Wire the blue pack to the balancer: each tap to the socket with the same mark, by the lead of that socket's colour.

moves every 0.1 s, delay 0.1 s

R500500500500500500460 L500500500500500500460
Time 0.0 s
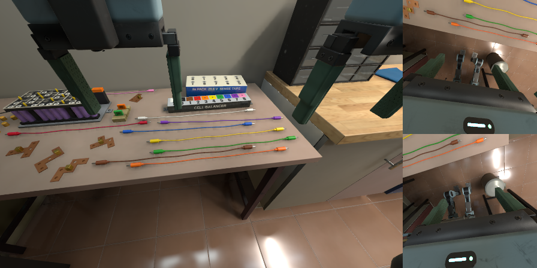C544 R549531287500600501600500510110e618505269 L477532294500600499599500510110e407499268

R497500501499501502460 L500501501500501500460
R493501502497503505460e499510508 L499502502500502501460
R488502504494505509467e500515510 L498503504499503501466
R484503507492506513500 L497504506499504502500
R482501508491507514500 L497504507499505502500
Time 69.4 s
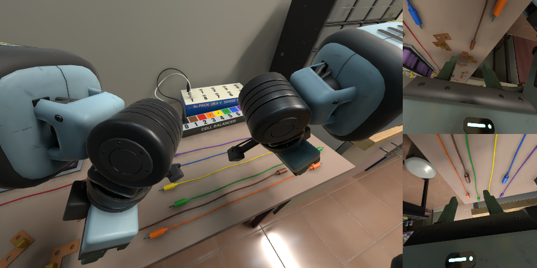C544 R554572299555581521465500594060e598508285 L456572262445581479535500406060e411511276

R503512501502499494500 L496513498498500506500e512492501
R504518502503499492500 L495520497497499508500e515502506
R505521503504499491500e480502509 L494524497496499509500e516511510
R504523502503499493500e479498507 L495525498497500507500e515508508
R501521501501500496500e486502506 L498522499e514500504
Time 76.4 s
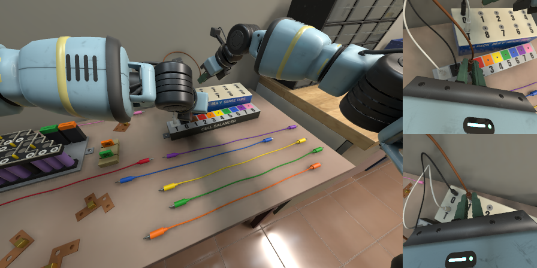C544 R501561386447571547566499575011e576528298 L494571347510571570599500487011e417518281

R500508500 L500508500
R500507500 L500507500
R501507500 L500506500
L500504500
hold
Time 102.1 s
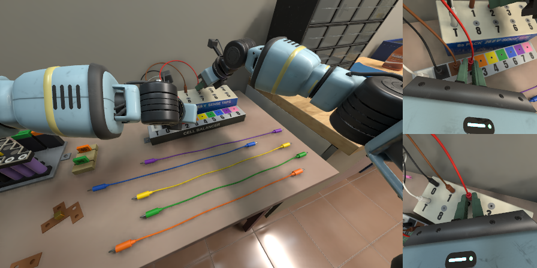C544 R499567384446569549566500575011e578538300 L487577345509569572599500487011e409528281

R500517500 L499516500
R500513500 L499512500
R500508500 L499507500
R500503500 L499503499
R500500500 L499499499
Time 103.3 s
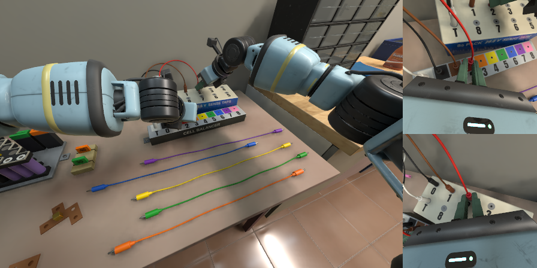C544 R499567384447571547566500575011e577537299 L487576345509571570599500487011e409527280

hold
R500498499500500500510 L499498499500500500510
R500498499500500500509 L499498499500500500509
hold
hold
R503497498 L500496497
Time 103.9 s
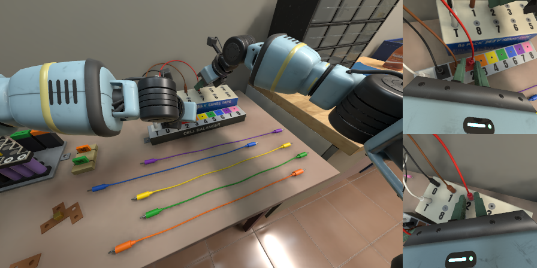C544 R499566384447571547566500575020e577537299 L486576345509571570599500487020e409527281

R508488493 L499487490e497488496
R513479488500499499500 L498479482499500501500
R517475483500498497500 L497473476498502502500
R520476478499496493500e521480493 L495471473495504504500e494490494
R522480473498493489500e517478491 L494471472491507507500e494476489
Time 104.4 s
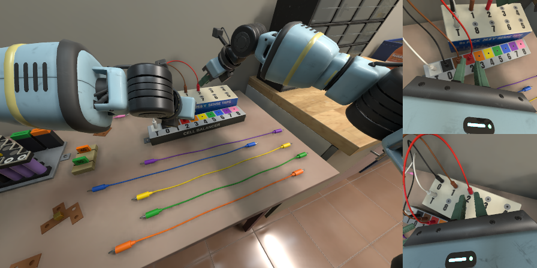C544 R504558379448572546565499576020e584533298 L485568338509572569599501486020e406521278

R523483471497491486500 L493473471488509509500e497469487
R523485470496491485500 L493473471487509510500
R522487471496491484500 L493476472487509510500
R522488471497490484500 L493479472488509510500
R522491470497490485540 L493484472488509510540
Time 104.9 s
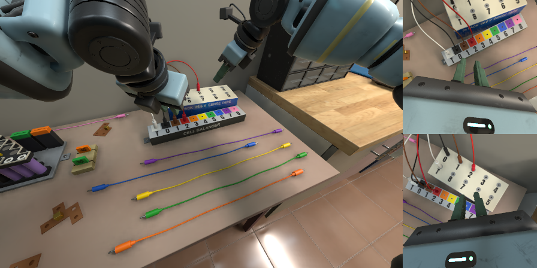C544 R516549363462585535551488585020e592522293 L482552322506585552594512469020e404509272

R522495470497491485500 L493488472487509510500
R522498471497491484500e508486492 L494492472487509509500
R522501471496490484500e509487491 L493497472487509509500
R521503471496490485500 L493501472488509510500
R522505471497491485500 L493504473488509510500e505494499
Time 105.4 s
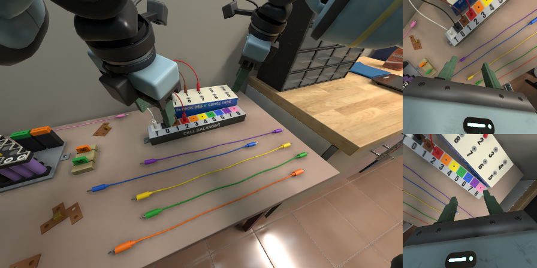C544 R528546346483595526530480593060e597515289 L478546306497595530584519450060e405504270

R523506471497491484500 L493507473488510510500
R522507471497491484500 L493508472487509510500
R521508471497491485500 L493508472487509510500
R522507471497490485500 L493507473488509509500
R522507471497491485500e508495493 L494507473488509509500
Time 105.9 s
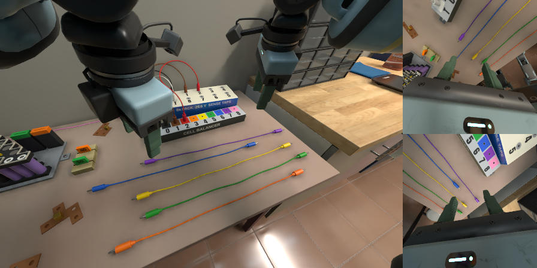C544 R540550330507598520507480598060e603512285 L474550291482598509570520431060e408503271

R521507471497491485500e506493493 L494508472488509510500
R522508471496491484500 L493509472487509510500
R522510471496491484500 L493510473487509510500
R521514471497491485500 L493514474488509510500
R521519471497491485500 L493520473488509509500e511507507
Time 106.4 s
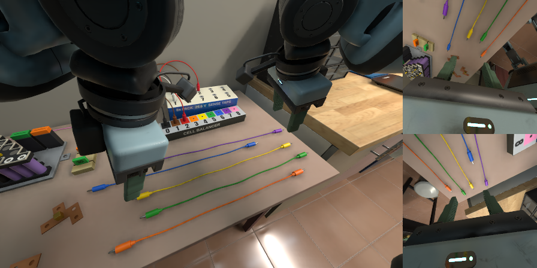C544 R552554314532593518484487598060e607510281 L470554276464593492553513416060e413505274

R520525473497491486500 L494525474488509509500e512510509
R518529475497492487500 L495529477489508508500e514507508
R515527479498493489500 L496528481491506507500e514501505
R511521485498495492500e498503502 L497521486494504505500
R506513491499498495500e497495500 L498513492496503503500
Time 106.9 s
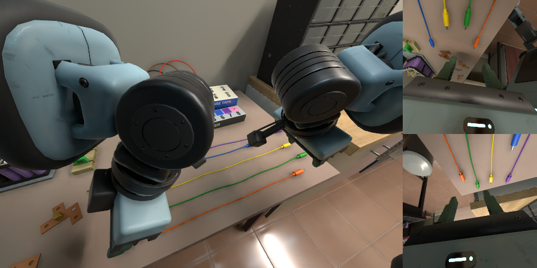C544 R562567300552583521467497594060e610514281 L467568262448583480538502407060e419508277

R502506496e497491498 L499506497
R500502500e499493498 L500502499
L500501500
R500500500
hold
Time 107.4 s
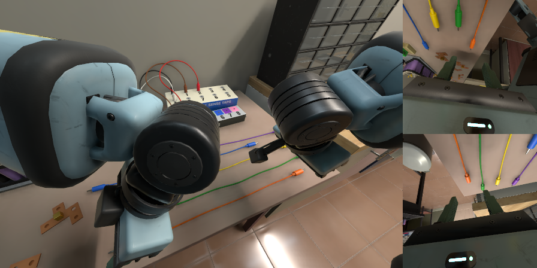C544 R564571298555581521465500594060e609512281 L466571260445581479535500406060e421510279

hold
R501506501501499497460 L498506499499500502460
R503512502502499494500 L496513498498500506500
R504518502503499492500e486500509 L495520498497499509500e517500504
R505521503504498491500e481496510 L495524497496499509500e520501503
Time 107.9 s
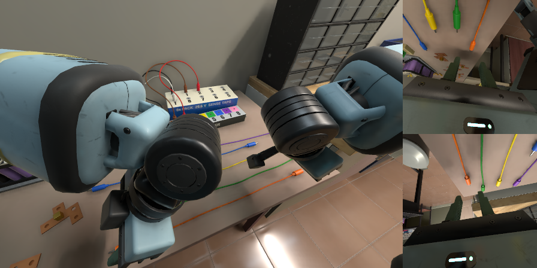C544 R565575298560577523464500593030e607513282 L465575260440577477536500407037e423512280

R504522502503498493500e484501510 L496524498498500506500e514508505
R501521501 L498522499499500503500e508512506
R500516500500500499500 L500516500
R500510500 L500510500
R500505500 L500505500
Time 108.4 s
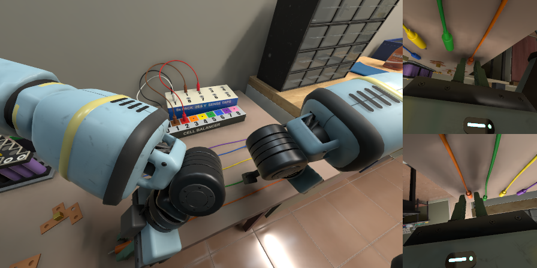C544 R566585299566571526462500593020e600514287 L463586259434571474536500407020e430515282

hold
L500502500
R500501500500500500480 L500502500500500500480
hold
hold
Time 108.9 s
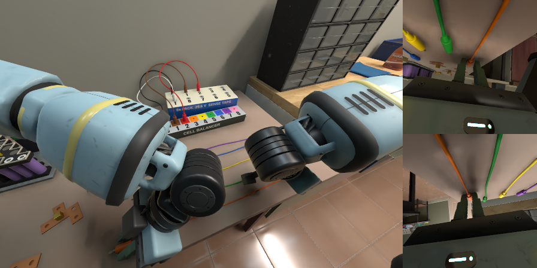C544 R566586299566570527462500593012e600515288 L464587259434570474536500407012e430516283

hold
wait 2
R500490499 L500491501
R499478500499501501500 L501479502501500499500
R495470504500504503500 L503470507503497498500
R491468510501507506500 L505468515504493497500
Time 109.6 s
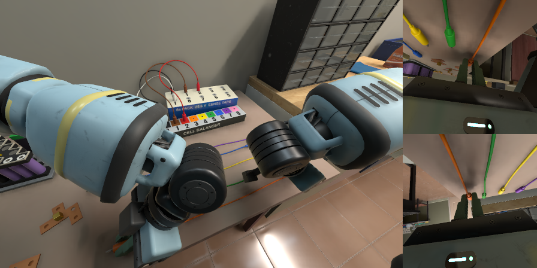C544 R566581299565571526463500593011e601513286 L464583259434571475536500407011e429513282

R488471517502510508500 L506470524506490495500
R486476521502513510500e499489495 L507474529509488494500e487482489
R484478522503514511500 L508476531510486493500e489484489
R484478522503514512500 L508477532510486493500e491487491
R484479523503514512500 L508478532510487493500
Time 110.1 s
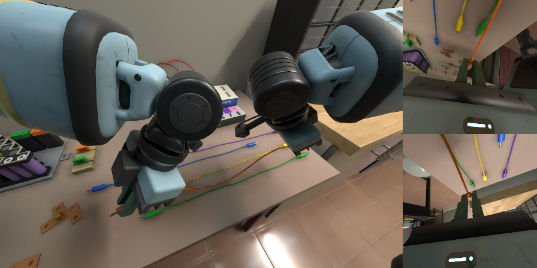C544 R559566308557580516483492598011e601506283 L468567272447580473555508417011e422504276

R484479523503514512500 L508478532510487493500
R485481523503514512500 L508479532510486493500
R485481523503514512500 L508481532510486493500
R484483522502514512500 L508482532510486493500e501492495
R484484522502514511500 L508483532510486493500
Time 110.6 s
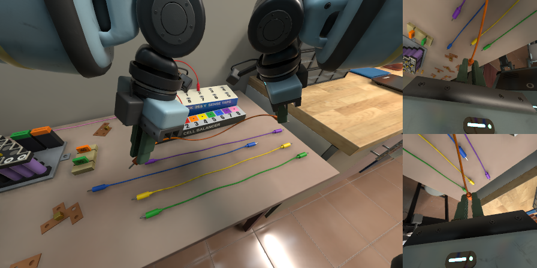C544 R551555320541591507513487598011e598505284 L472555290465591477576513436011e420500273

R484485523503514511500 L509484532510487493500
R484485523503514512500e489497503 L509485532510487493500
R484487523503514512500e488497503 L509486532510486493500
R484487522503514511500e488499504 L508487532510486493500
R483488523503514512500e488501505 L508489532510487493500
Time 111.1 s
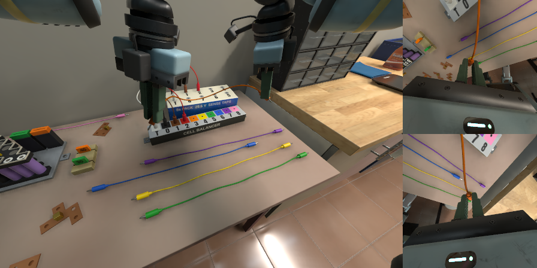C544 R542546333520598502542489590011e591504286 L477546308483598488591511461011e422497272

R483490525504513513500e489502505 L509491532511488493500
R482492528505512513500e489504505 L510493532513489493500
R481492530506510514500e490504505 L511495531514490493500e500507504
R480494531507508515500e492506505 L510499529516492493500e495515509
R480497534509506515500e494508506 L510503528517494494500e493514506
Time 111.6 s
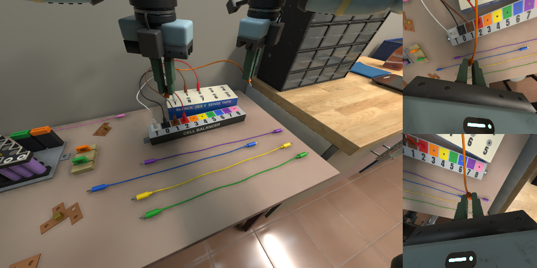C544 R532541348497600508563496577011e584505289 L482542326497600507599505484011e424498273

R480499536511504515500e496510506 L511506525518496495500e493513506
R481501535511502515500e498512506 L511508521518498496500e492512505
R482502535512500515500e499513506 L511511519518500497500
R482504535513499514500 L511512517519501498500
R482505535513498514500 L510514516519502498500
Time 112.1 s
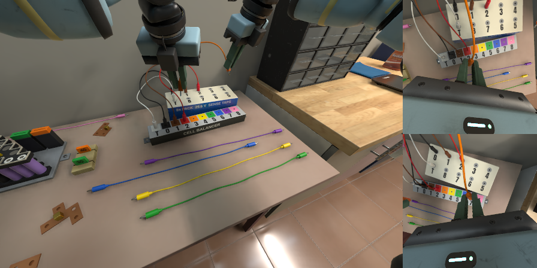C544 R522540367470592527569501572011e581511292 L488545339504592540600499491011e421505276

R481505535514498513500 L509515516518502498500
R482511533513498512500 L509520515517501499500
R485519529511498511500 L509526513515501499500
R491528519507499508500e504521505 L506531508510501499500e499514506
R496532508504499504500 L502533504505501499500e499512505
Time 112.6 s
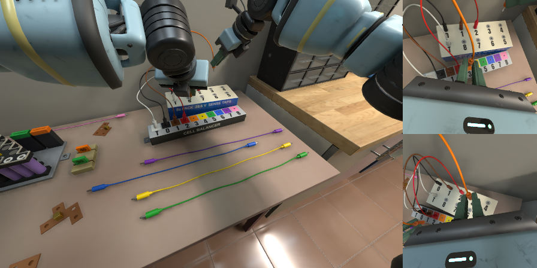C544 R512545385450574545567500575011e579522297 L493556347508574567599500488011e419510278

R499528502 L500529501
R500522500 L500522500
R500513499 L500513500
R500506500 L500505499
L500501499
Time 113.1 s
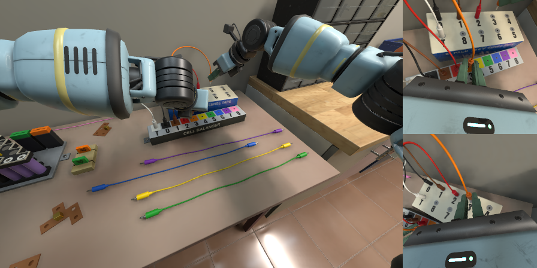C544 R511559387447570547566500575011e582529297 L494569348509571570599500487011e418516280

hold
hold
hold
hold
hold
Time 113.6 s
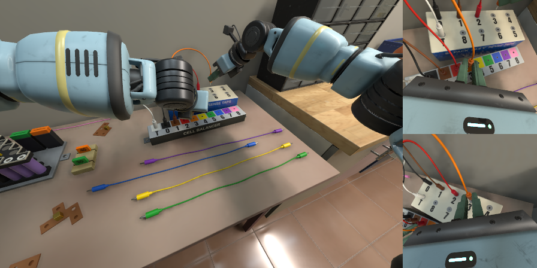C544 R511559387447571547566500575011e582530297 L494570348509571570599500487011e418516281

hold
hold
R500501499
R500504499 L501504501
R500508500 L501509501
R500510500 L500510501
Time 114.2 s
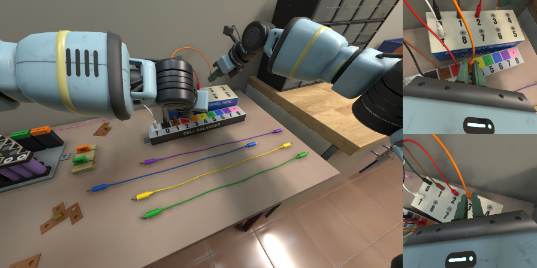C544 R511560387447571547566500575011e582530298 L494570348509571570599500487011e419516281

R500509500 L500508500
R500507500 L500507500
R500506500 L500507500
hold
hold
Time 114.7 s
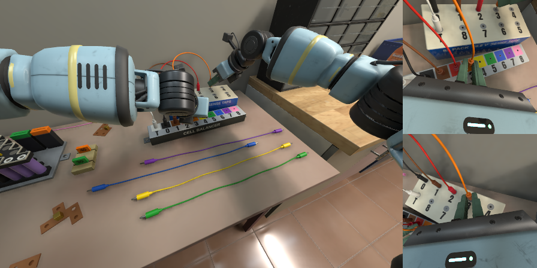C544 R511564387447570547566500575011e583532298 L494575348509571570599500487011e419519282

hold
R500503500
R500504500
R500505500
hold
hold
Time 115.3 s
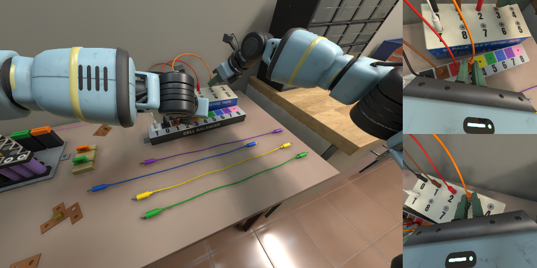C544 R511564387446570547566500575011e583533298 L494575348509570570599500487011e419519282

R500508500 L499506500
R500512500 L499511500
R500514499 L499513500e502502501
R500516499 L499514500
R500519500 L499516500
R500520500 L499517500
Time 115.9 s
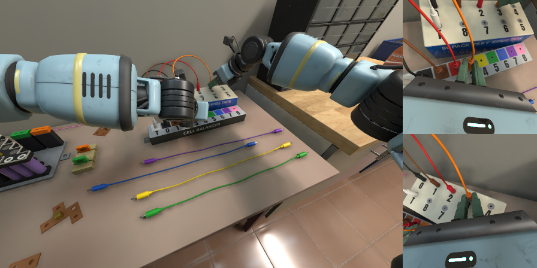C544 R511565387446568549566499575011e585534298 L494577348510569572599500487011e419520282

R499517500497500498500
hold
R499512500e496499501 L499512500
R500507500e496494500 L499507500
R500503500e496495500 L499503500
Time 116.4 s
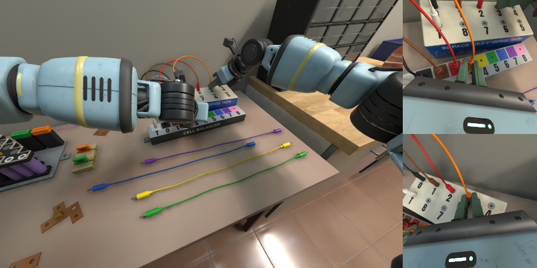C544 R511566388446568549566499575011e585534298 L494577348510568572599500487011e419520283

R500499499 L499499500
R500498499 L499498500
hold
hold
hold
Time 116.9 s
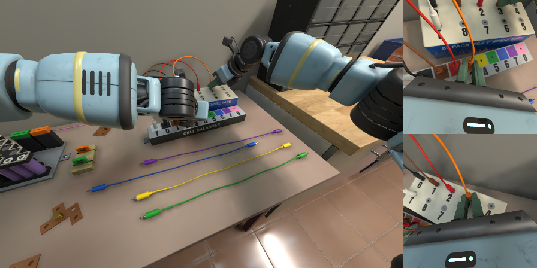C544 R511567387447570547566500575011e584533297 L494577348510571570599500487011e419519282

hold
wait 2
R500498499500500500510 L499498499500500500510
R500498499500500500509 L499498499500500500509
hold
hold
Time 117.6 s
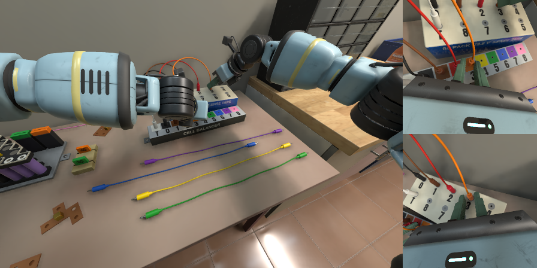C544 R511566387447570547566500575020e584533298 L494577348510571570599500487020e419519282

R503498498 L500496497
R508489494 L499488490
R513479488500499499500 L498479483499500501500
R517475483499498497500 L497473478498501503500
R519476481498496493500 L495470476495504505500
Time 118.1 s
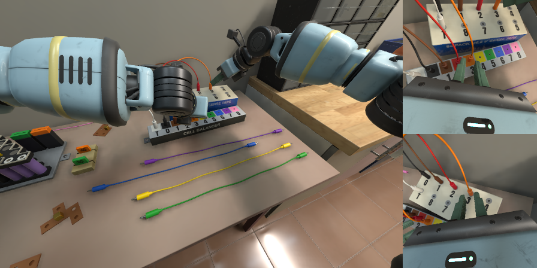C544 R515560383447571546565499576020e588530296 L493570343509572569599501487020e417516280

R519479479498493489500 L493471477491507507500e493476487
R518483478498491486500 L492472478488509508500e493482489
R519485478497491485500 L491473478487509509500e493493494
R518486478497491484500 L491475479488509510500e497495496
R518489478497491484500 L491479480488509510500e499499499
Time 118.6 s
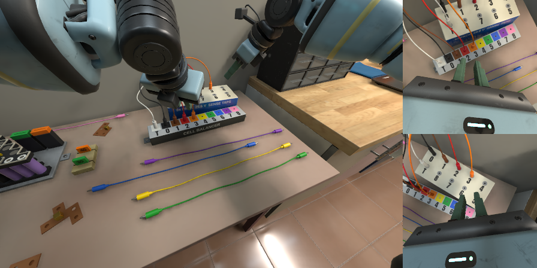C544 R526549371460584537553489584020e594521292 L489554330507584554595511471020e413507275

R518492478497491485540 L491483480488509510540e501501501
R518494478497491485500 L491488479487509510500
R519498479497491485500 L492492479488509509500
R519500478497491485500e503487494 L492496480488509509500
R518502478497491485500 L492501480488509510500
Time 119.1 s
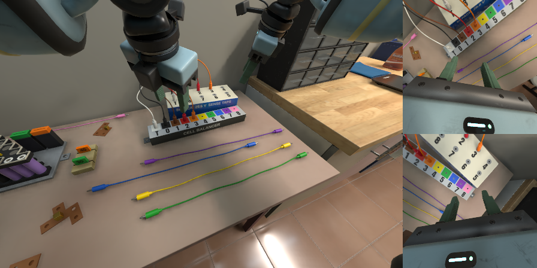C544 R536546359480594527533481592060e596513289 L484546319498594533586518452060e413505274

R517505478497490485500 L492504480488509510500
R518507479496491485500 L492506480488509510500
R518507478497491485500 L491508480487509510500
R518507478497491484500 L491508480487509509500
R518507478497491484500 L491508479488509509500
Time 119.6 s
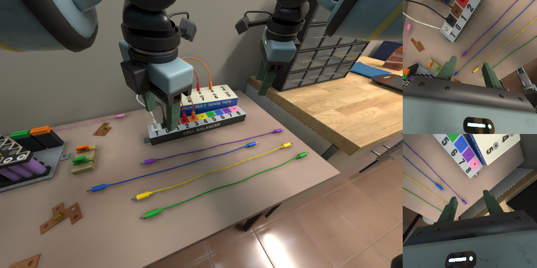C544 R546549346504598520510480597060e599509285 L479549307484598511572520433060e416505275

R517507478497491485500e506494494 L491507479488509510500e506499502
R518508478497491485500e506494494 L492507480488509510500
R518508479497491485500e506495494 L492508481488509510500e508500502
R517510478497491485500 L492510480488509510500e508496500
R517513478497491485500 L492513480488509509500e508496500
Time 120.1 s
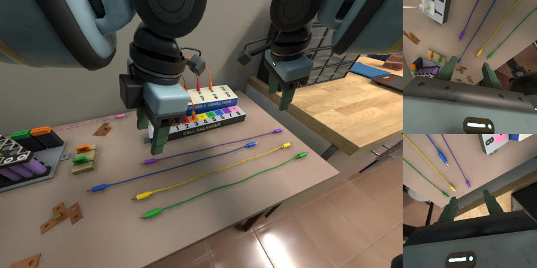C544 R555553334529594518487485598060e603507282 L475553296466594494555514418060e419506276

R517518478497491485500 L492518480488509509500e507502503
R517524479497491485500 L492525481488508509500e510501503
R516530480497491486500 L493531482489508509500e510505505
R514529483497493489500 L494529485491507508500e509510507
R509522488498495492500 L496522489493505505500e508507505
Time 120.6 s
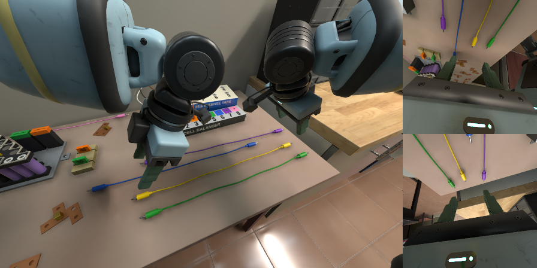C544 R564566323550584520468497595060e606508281 L470566286449584481539503408060e423506278

R505513493499497495500 L498513494496503503500e506499501
R502507497 L499507498e504494498
Le502495498
hold
L500500500
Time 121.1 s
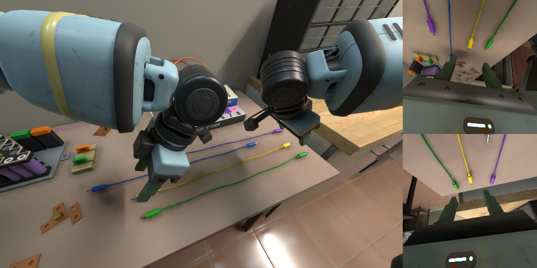C544 R566571320555581521464500593060e606510282 L469571283445581479535500406060e427506278

hold
hold
hold
R500501500
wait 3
R501506502501500497460 L497506500499500503460
R503512504502499494500 L495513500498500506500
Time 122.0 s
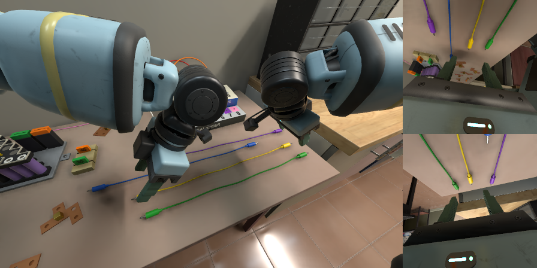C544 R566572320555581521464500593060e606510282 L469571283445581479535500407060e427506278

R504518506503498491500 L493521500496499508500
R505522506504498490500 L492525500496499509500e517509506
R504523504503499493500 L494524500498500507500e519500502
R502521502502499497500 L497521499499500503500e513502502
R501516501 L499516500e505507503
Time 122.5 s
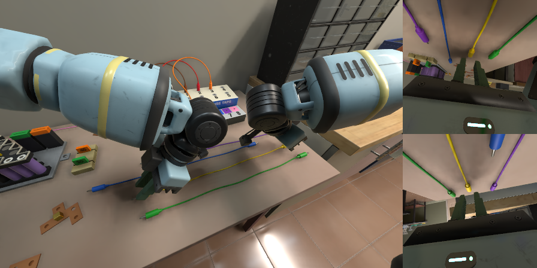C544 R568581323565571526462500593020e601514287 L466582283435571475536500407020e433510281

R500510500 L500511501500500500500
R500505500 L500505500
hold
hold
R500502500499500500480 L500501500500500500480
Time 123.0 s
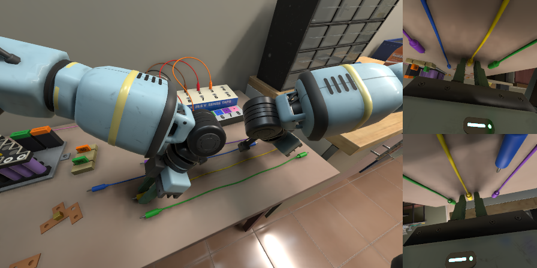C544 R569586323566570528462499592020e600517288 L465587283434571474536500407020e435512282

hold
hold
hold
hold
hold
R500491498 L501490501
